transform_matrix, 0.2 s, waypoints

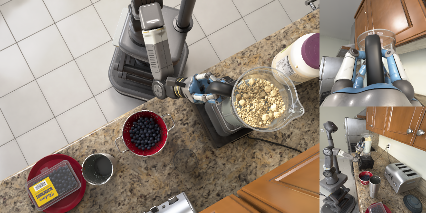R 294 306 415, 0 64 77, 61 61 -50, 0, tips 0 -8 118, 7 0 117, 0 5 117, -4 0 117. Camera 466 172 1149, -12 -1 -99, -28 96 2
matrix: 0.791 0.612 -0.005 0.294 -0.470 0.612 0.636 0.306 0.392 -0.501 0.772 0.415; gripper: 0.000; thumb: 0.000 -0.008 0.118; index: 0.007 0.000 0.117; middle: 0.000 0.005 0.117; ring: -0.004 0.000 0.117

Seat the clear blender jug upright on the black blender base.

matrix: 0.786 0.619 -0.017 0.293 -0.487 0.635 0.600 0.305 0.382 -0.463 0.800 0.422; thumb: 0.000 0.014 0.100; index: -0.024 0.000 0.088; middle: 0.000 -0.024 0.088; ring: 0.023 0.000 0.088
